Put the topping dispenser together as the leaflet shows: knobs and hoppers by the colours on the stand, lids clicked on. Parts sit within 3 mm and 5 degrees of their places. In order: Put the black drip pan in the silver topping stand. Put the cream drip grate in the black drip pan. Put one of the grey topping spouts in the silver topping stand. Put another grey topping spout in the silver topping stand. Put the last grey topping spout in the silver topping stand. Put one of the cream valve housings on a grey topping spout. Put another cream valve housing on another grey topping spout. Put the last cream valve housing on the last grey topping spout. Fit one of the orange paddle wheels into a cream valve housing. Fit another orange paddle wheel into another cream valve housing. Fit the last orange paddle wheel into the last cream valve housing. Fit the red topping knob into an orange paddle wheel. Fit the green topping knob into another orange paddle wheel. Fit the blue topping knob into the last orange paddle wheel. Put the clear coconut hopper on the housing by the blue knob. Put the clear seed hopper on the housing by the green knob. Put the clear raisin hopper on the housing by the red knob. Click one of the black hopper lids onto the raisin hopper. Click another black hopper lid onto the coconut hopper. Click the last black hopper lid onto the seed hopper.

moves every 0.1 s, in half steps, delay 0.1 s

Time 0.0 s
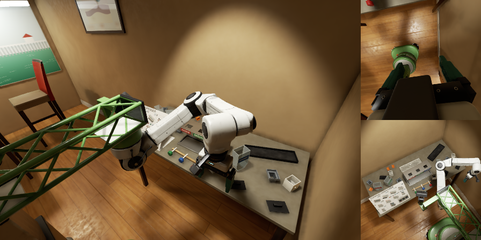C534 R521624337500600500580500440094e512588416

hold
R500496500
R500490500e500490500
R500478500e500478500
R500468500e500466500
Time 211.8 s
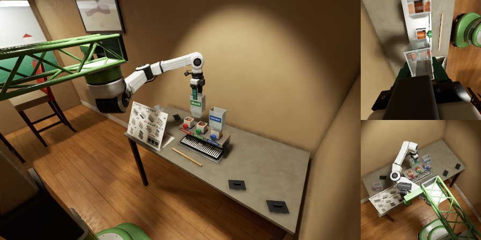C534 R523618487499600501443500418055e444574498

R515548481500508500500e514528495
R503532495e502520499
R500512500e496504501
hold
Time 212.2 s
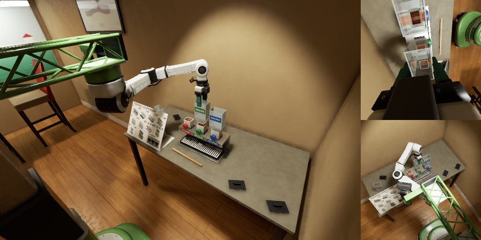C534 R526627483499600500439500421055e446578498

hold
hold
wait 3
R500502498
R498506500499502498500
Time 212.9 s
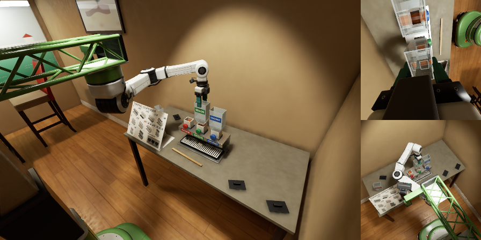C534 R526627484499600500439500421055e445578498

R498508500
R498508500
R500510498
R500512500
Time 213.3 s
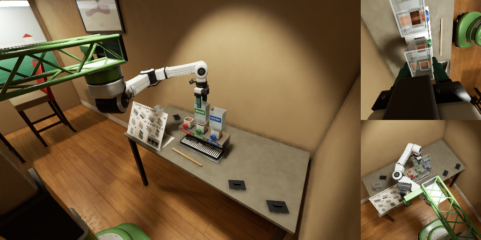C534 R526629483501600499438500421055e444580498

R500510500
R500510500
R500508500
R500508500
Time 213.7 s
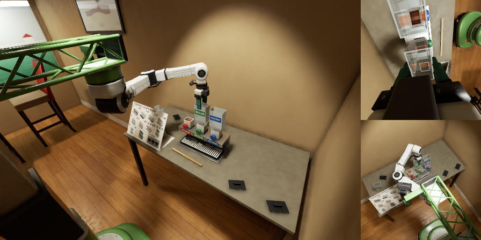C534 R526632484500600500438500421055e444581498

R500508500
hold
R500498500
hold
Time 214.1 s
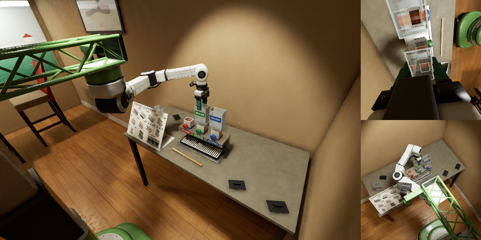C534 R526633484500600499438500421055e444582497

hold
hold
hold
hold
R500500500500500500521
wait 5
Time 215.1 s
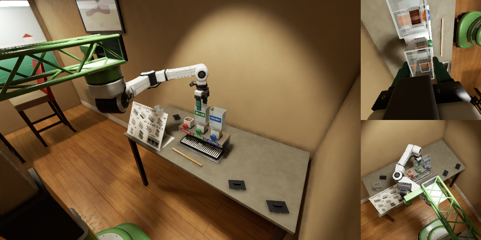C534 R526633484500600499438500421070e444582498

R499498498
R499484498
R500464500
R500450500
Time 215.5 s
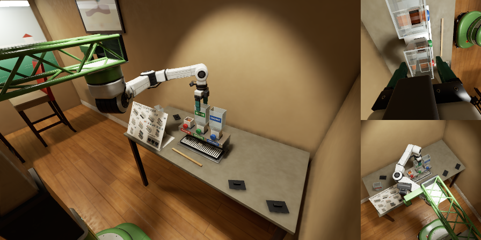C534 R526631484500600499438500421076e445580498

R500446500
R500456500
R500468498
R500484498
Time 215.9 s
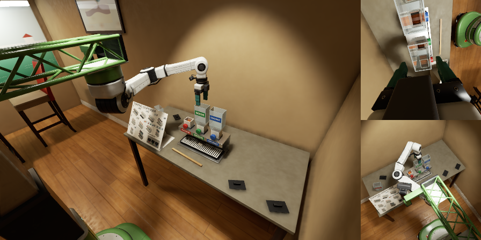C534 R526621484501600499438500421076e445576498

hold
hold
hold
R498498500 B501500501
B504499506
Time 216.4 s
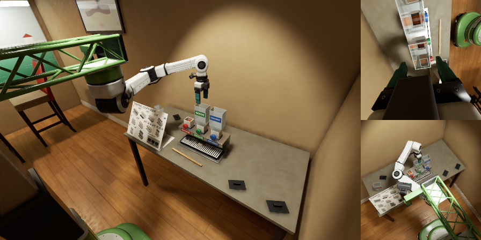C534 R526620484500600499438500421076e446576498

B509498513
B514496520
B518495527
B522494533
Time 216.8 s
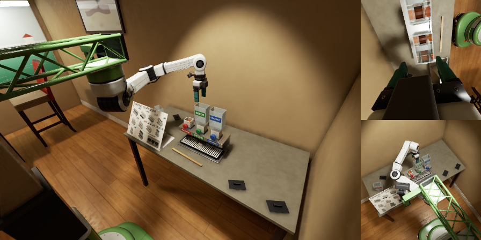C534 R523620494500600499442500419076e441575506

B527494538
B530493543
B533492548
B534492550
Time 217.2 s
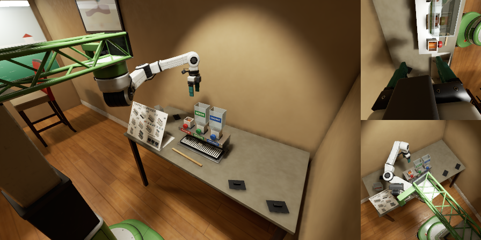C534 R514620516501600499451500413076e433575517

B535492551
R500500500 B535492551
B535492551
B533492549
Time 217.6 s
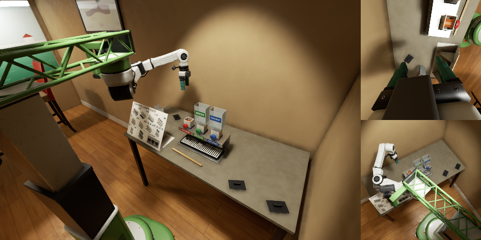C534 R495620550501600500467500406076e412576539

B531493545
B528493541
B525494536
B521495530
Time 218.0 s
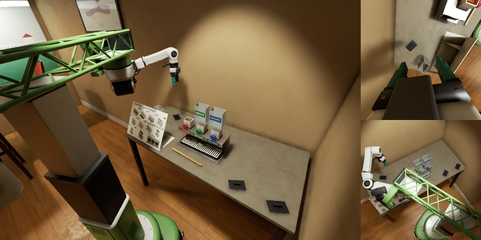C534 R477620573501600500480500402076e397576551

B516496523
B511497516
B505499509
hold
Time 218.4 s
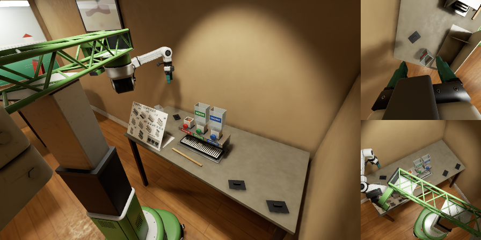C534 R467620583501600500486500401076e391576555

hold
hold
hold
hold
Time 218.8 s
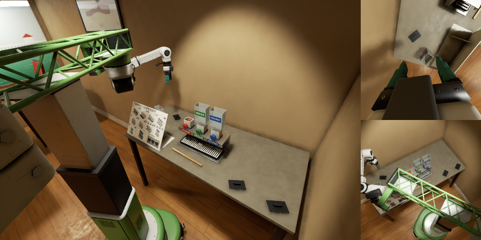C534 R466620584501600500486500401076e390576555

R484526499500512500500
R466556498500526500500
R449584499500538500500
R441598499500546500500e444548475
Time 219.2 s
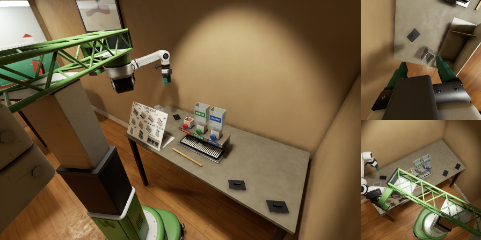C534 R462627584501600500474500403076e386579554

R433608498500548500500
R432608499501550501500
R433608498501550501500
R435606496500550500500e454544464
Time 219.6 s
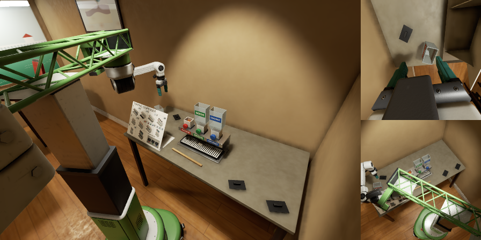C534 R446653583500600500438500421076e372593546

R439598497500546500500
R446586499500540500500
R460564498500530500500
R473542499501520501500
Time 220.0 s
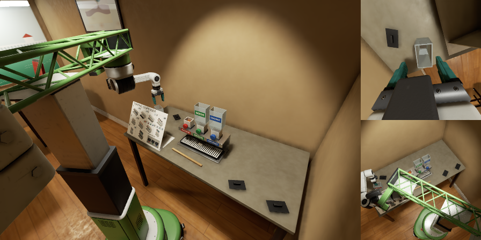C534 R436670583500600499419500441076e367599541

R487520499
R497504500500502500500
hold
hold
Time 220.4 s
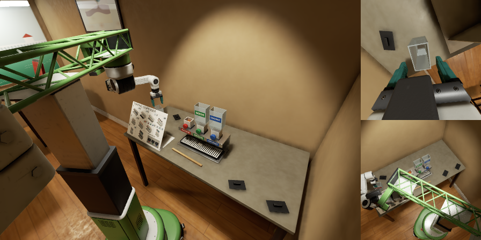C534 R433674583500600500416500446076e365602539

hold
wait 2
R500526500
R500552500
R501558499500502500500
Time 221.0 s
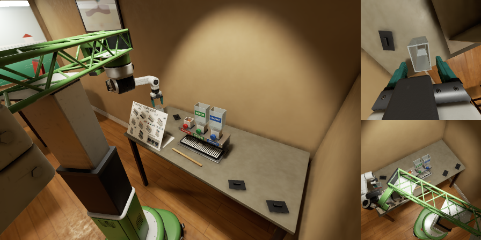C534 R433679583500600500416500446076e366605538

R503542500
R500524500
Re500498500
hold
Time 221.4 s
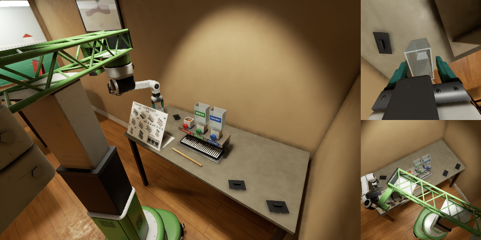C534 R434685583500600500415500447076e367608538

hold
hold
R500498500500500500472
hold
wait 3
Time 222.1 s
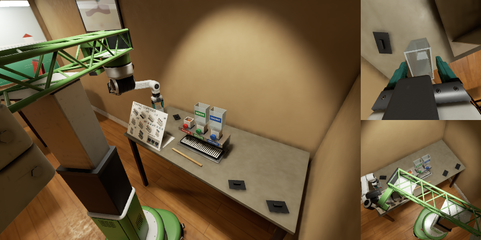C534 R433685583500600500415500447070e367607538

hold
hold
hold
R501484499
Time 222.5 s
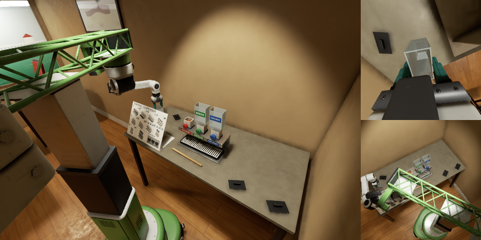C534 R433685583500600500415500447055e367607538

R501454499500498500500
R503418497500496500490
R507392490500492500500e482444510
R525388471500492500500
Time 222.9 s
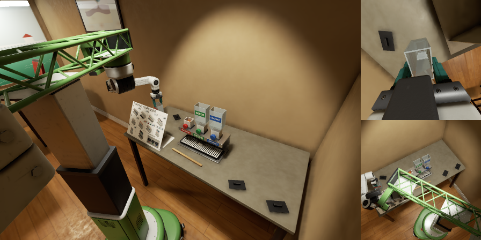C534 R434673582500600500417500445055e365603539

R545406446500492500500
R564426426500492500500
R573440415500490500500
R575446412500490500500e542484529
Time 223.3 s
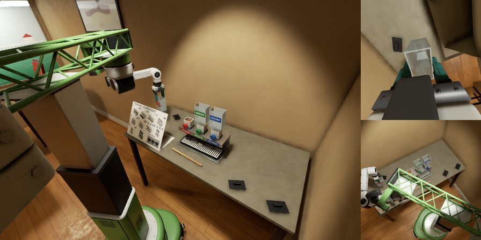C534 R444655570500600501420500440055e366594542

R577448410499492499500e550486531
R577448410499492499500e559486534
R574450410500492500500e572486535
R575448412500492500500e582482536
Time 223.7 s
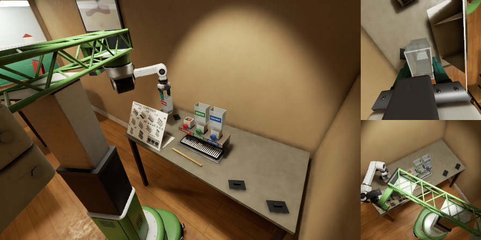C534 R462643549500600501425501434055e380591550

R575448412499492499500e591478534
R577448410499492499500e597456534
R577448410500492500500e610444530
R577448410500490500500e618446521
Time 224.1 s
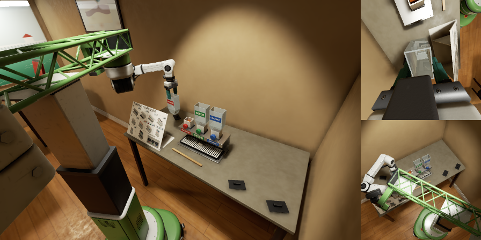C534 R478632530500600501429501430055e401582557

R575448412497490500500
R575448412499492499500
R577448410500492500500
R568470416500492500500
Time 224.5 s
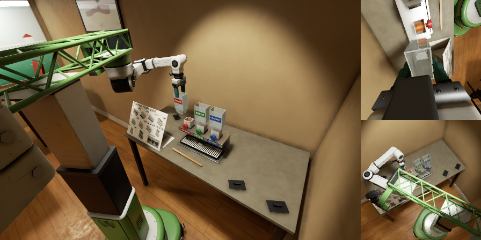C534 R494621512500600500434500425055e427574558

R558506431500490500500
R538534454499492499500e558512489
R521542478499494499500
R506530494
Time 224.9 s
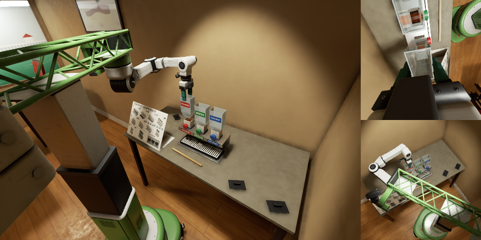C534 R503625501500600500438500421055e441576555

R500514500
hold
hold
hold
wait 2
